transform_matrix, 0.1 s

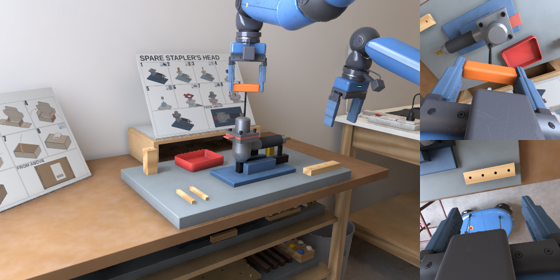R 524 -169 203, 20 0 -98, -3 -100 0, 94. L 693 52 289, 0 0 -100, 59 81 0, 75. Base. Camera -102 741 419, 79 -56 -27, -58 -82 2
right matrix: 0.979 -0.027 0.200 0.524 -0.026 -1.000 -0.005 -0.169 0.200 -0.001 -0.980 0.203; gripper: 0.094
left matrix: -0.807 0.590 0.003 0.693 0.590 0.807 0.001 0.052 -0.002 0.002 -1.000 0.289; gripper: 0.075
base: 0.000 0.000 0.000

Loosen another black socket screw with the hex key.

right matrix: 0.980 -0.026 0.199 0.525 -0.026 -1.000 -0.005 -0.169 0.199 -0.001 -0.980 0.203
left matrix: -0.890 0.456 0.003 0.693 0.456 0.890 0.001 0.052 -0.002 0.002 -1.000 0.293; gripper: 0.065
